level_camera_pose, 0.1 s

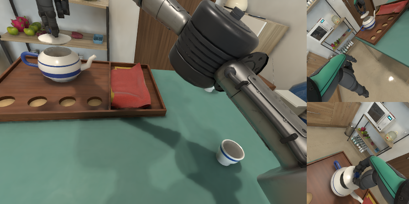R -256 159 436, 0 100 -1, -61 1 79, 12, tips 15 32 124, 25 59 126, 5 60 125, -10 42 56, -22 42 51. L -503 172 32, 0 100 1, -6 1 -100, 69, tips 15 11 123, 15 -103 124, 6 -44 75, -10 -40 66, -21 -39 59. Base. Head -29 20. Camera 324, 12 64 76, 98 -19 0
R436540359500600499439501579012t500500500i500500500m500500500r500500500l500500500 L374543258500600501494501400069t500500500i500500500m500500500r500500500l500500500 B500500500 E500500

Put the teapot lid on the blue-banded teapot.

R436544358499600500439500579000t502517495i498490496m500493497r500500501 Ll500499500 E501500
